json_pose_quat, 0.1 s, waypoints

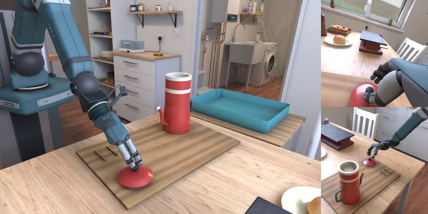R 632 -170 829, 35 25 -90, 67 -74 6, 36, tips 15 21 124, 22 72 125, 4 72 125. Camera 888 -608 1162, -36 87 -35, 92 39 2
{"arm": {"position": [0.632, -0.170, 0.829], "rotation": [0.050, -0.906, -0.360, -0.215], "gripper": 0.036, "thumb": [0.015, 0.021, 0.124], "index": [0.022, 0.072, 0.125], "middle": [0.004, 0.072, 0.125]}}

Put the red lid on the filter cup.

{"arm": {"position": [0.633, -0.170, 0.819], "rotation": [0.050, -0.906, -0.361, -0.216]}}
